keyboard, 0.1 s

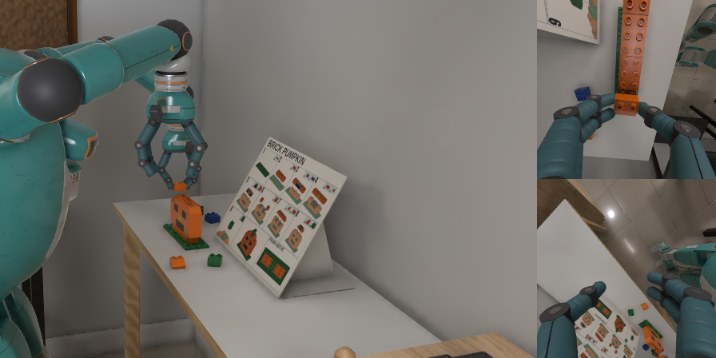R -165 356 1366, 1 100 1, -98 1 20, 56, tips 0 -37 146, 12 36 147, -12 36 147. L -218 550 1961, -1 100 1, -90 0 -45, 27, tips 0 22 145, 12 -22 146, -12 -23 146. Base. Camera 681, 1 26 97, 100 -4 0

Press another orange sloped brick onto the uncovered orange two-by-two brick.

L> x15
